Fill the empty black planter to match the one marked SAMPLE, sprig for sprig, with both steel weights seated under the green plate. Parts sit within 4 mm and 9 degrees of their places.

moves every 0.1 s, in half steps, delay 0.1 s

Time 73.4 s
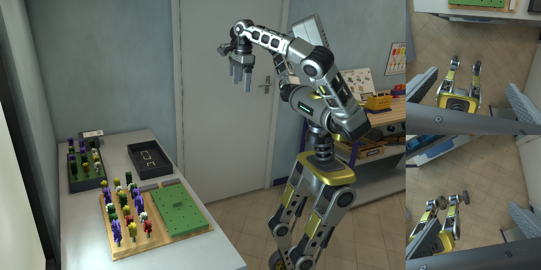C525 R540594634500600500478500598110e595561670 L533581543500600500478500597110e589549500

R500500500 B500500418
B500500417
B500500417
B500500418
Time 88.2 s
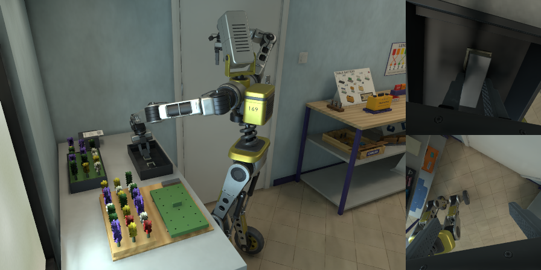C525 R525594731500600500545500589110e593560723 L414705635512599503591487540030e442622577

L496500499498498507500
L496500501496500514500
L498500501494500515500
L498500501494500515500
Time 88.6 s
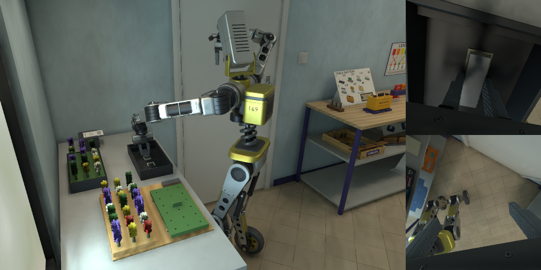C525 R525594731500600500545500589110e593560723 L414705635506600501591494541030e442621577

L498504501497502509500
L501506502
hold
hold
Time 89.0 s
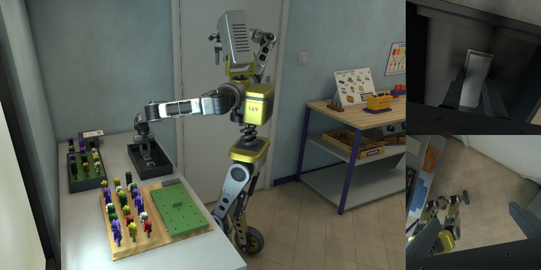C525 R525594731500600500545500589110e593560723 L414706635501600499591500541030e441621577

L500498500500500500500
hold
hold
hold
L500500500500500500512
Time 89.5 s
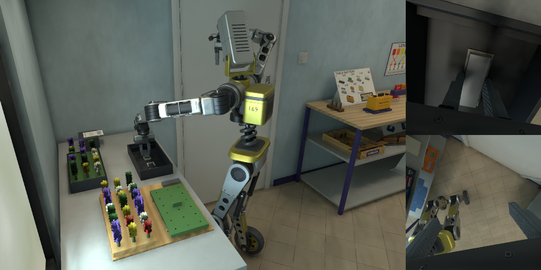C525 R524594731500600500545500589110e593560723 L414706635501600499591500541030e441621577

hold
L500500500
L500478500500496500500
L500450500500492500500
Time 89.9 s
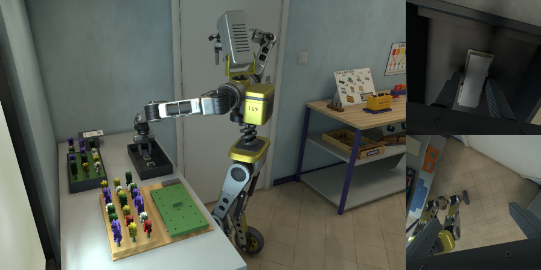C525 R524594731500600500545500589110e593560723 L414706635501600499591500541042e441621577

L501430496500480500500
L505424490500468500506
L514434478500464500500
L522452465500462500500e501464453
